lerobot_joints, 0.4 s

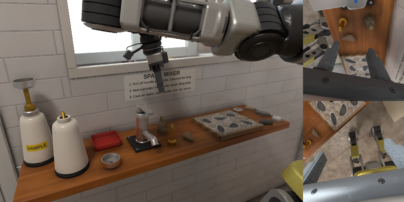R joints 117 3 -82 88 -63 99 -90, 335 67 377, 0 0 -100, 0 -100 0, 110. L joints 44 104 -47 116 -70 80 -71, 304 417 213, 2 -20 -98, 100 10 0, 52. Torso joints 400. Base. Camera -394 412 406, 94 5 -34, 5 -100 -2
{"right_j1.pos": 116.9, "right_j2.pos": 2.6, "right_j3.pos": -81.9, "right_j4.pos": 88.1, "right_j5.pos": -63.2, "right_j6.pos": 99.2, "right_j7.pos": -90.4, "right_grip.pos": 100, "left_j1.pos": 44.0, "left_j2.pos": 104.1, "left_j3.pos": -46.9, "left_j4.pos": 115.6, "left_j5.pos": -70.4, "left_j6.pos": 80.1, "left_j7.pos": -70.9, "left_grip.pos": 47, "t1.pos": 399.9, "forward.pos": 0.0, "left.pos": 0.0, "turn_left.pos": 0.0}

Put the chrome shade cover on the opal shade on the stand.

{"right_j1.pos": 116.8, "right_j2.pos": 2.6, "right_j3.pos": -81.9, "right_j4.pos": 88.1, "right_j5.pos": -63.2, "right_j6.pos": 99.2, "right_j7.pos": -90.4, "right_grip.pos": 100, "left_j1.pos": 43.9, "left_j2.pos": 82.4, "left_j3.pos": -43.7, "left_j4.pos": 117.7, "left_j5.pos": -84.4, "left_j6.pos": 80.1, "left_j7.pos": -38.9, "left_grip.pos": 50, "t1.pos": 400.2, "forward.pos": -0.1, "left.pos": 0.0, "turn_left.pos": 0.0}
